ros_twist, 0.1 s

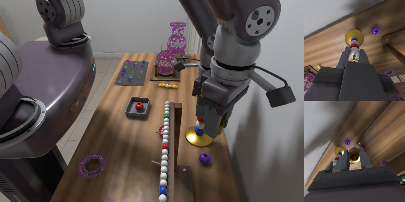R 453 -154 206, 0 0 -100, -74 -67 0, 31. L 477 -9 121, 0 0 -100, -64 -77 0, 31. Base. Camera 314 -434 501, 1 78 -62, 100 -3 -2

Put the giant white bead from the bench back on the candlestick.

right_twist: {linear: {x: 0.000, y: 0.000, z: 0.000}, angular: {x: 0.00, y: 0.00, z: 0.00}}
right_gripper: {position: 0.022}
left_twist: {linear: {x: 0.000, y: -0.002, z: -0.004}, angular: {x: 0.00, y: 0.00, z: 0.00}}
left_gripper: {position: 0.050}
cmd_vel: {linear: {x: 0.000, y: 0.000}, angular: {z: 0.00}}
